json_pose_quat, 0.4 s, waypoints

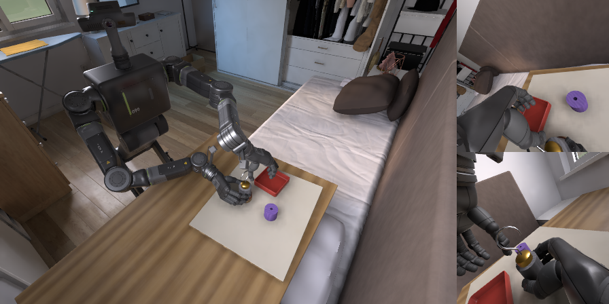R 637 61 56, 67 63 -40, 70 -71 7, 38, tips 15 19 124, 21 71 125, 5 73 125, -12 73 121, -28 68 109. L 669 111 124, 1 1 -100, -58 -81 -1, 57, tips 16 -11 124, 21 -82 125, 4 -83 125, -12 -83 122, -28 -85 110. Base. Camera 995 -364 779, -53 51 -68, 72 70 -4
{"right": {"position": [0.637, 0.061, 0.056], "rotation": [0.182, -0.766, -0.334, -0.518], "gripper": 0.038, "thumb": [0.015, 0.019, 0.124], "index": [0.021, 0.071, 0.125], "middle": [0.005, 0.073, 0.125], "ring": [-0.012, 0.073, 0.121], "little": [-0.028, 0.068, 0.109]}, "left": {"position": [0.669, 0.111, 0.124], "rotation": [0.004, -0.952, 0.307, -0.002], "gripper": 0.057, "thumb": [0.016, -0.011, 0.124], "index": [0.021, -0.082, 0.125], "middle": [0.004, -0.083, 0.125], "ring": [-0.012, -0.083, 0.122], "little": [-0.028, -0.085, 0.110]}, "base": [0.000, 0.000, 0.000]}

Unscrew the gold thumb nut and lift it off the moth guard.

{"right": {"position": [0.637, 0.061, 0.050], "rotation": [0.183, -0.769, -0.332, -0.514], "gripper": 0.023, "thumb": [0.016, 0.048, 0.116], "index": [0.020, 0.056, 0.121], "middle": [0.004, 0.064, 0.123], "ring": [-0.012, 0.069, 0.120]}, "left": {"position": [0.642, 0.086, 0.123], "rotation": [-0.001, -0.915, 0.402, 0.000], "gripper": 0.056, "thumb": [0.015, -0.011, 0.125]}}
